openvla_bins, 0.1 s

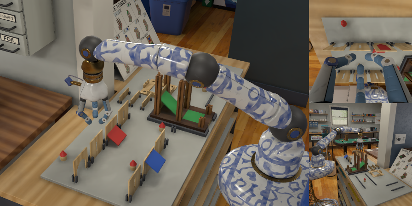R -192 49 1368, -4 82 57, 80 -31 51, 26, tips 0 -21 146, 18 11 147, -18 11 146. Base. Camera 991, 4 -82 -57

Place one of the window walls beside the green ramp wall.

127 136 133 128 128 128 47 128 128 128 128 128 128 128 128 128 128 128 128
